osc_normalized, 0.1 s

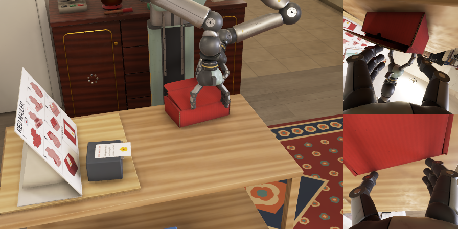R 620 6 86, 1 0 -100, -4 100 0, 105, tips 0 -62 145, 23 60 147, 0 60 147, -23 60 147. L 446 59 106, 82 -43 -38, 33 90 -29, 74, tips 0 47 145, 23 -46 147, 0 -45 147, -23 -45 146. Base. Camera 2075 -401 934, -85 15 -51, 19 98 -2

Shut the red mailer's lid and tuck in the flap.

[0.000, 0.000, 0.000, 0.000, 0.000, 0.000, -0.66, 0.000, 0.000, 0.000, 0.000, 0.000, 0.000, 0.000, 0.000, 0.000, 0.000, 0.000, 0.000, -0.016, -0.005, -0.045, -0.008, -0.020, 0.002, -0.18, 0.000, 0.000, 0.000, 0.000, 0.000, 0.000, 0.000, 0.000, 0.000, 0.000, 0.000, 0.000, 0.000, 0.000, 0.000]
